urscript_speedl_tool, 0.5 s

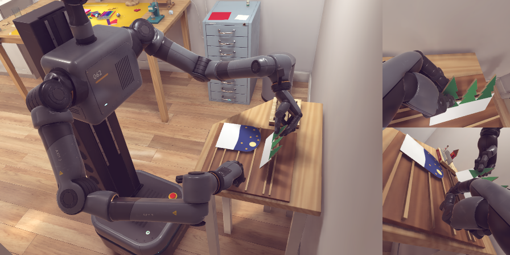R 53 777 602, 29 94 15, 60 -31 74, 0, tips 35 77 94, 30 110 120, 6 40 65, -13 37 59. L 219 685 732, -54 61 -58, -84 -44 32, 0, tips 17 -39 123, 24 -54 124, 6 -52 124, -13 -40 60. Base. Camera 805, -7 65 75, 99 11 0

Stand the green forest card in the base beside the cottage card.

speedl(in_tool([0.158, 0.113, -0.015, 0.02, 0.01, 0.00]), a=5) # right
rq_move(255) # right
set_thumb([0.000, 0.000, 0.000]) # right
set_index([0.000, 0.000, 0.000]) # right
set_middle([0.000, 0.000, 0.000]) # right
set_ring([0.000, 0.000, 0.000]) # right
speedl(in_tool([-0.103, -0.052, -0.201, 0.35, -0.01, 0.31]), a=5) # left
rq_move(255) # left
set_thumb([0.000, 0.000, 0.000]) # left
set_index([0.000, 0.000, 0.000]) # left
set_middle([0.000, 0.000, 0.000]) # left
set_ring([0.000, -0.002, -0.004]) # left
set_base([0.000, 0.000, 0.000])
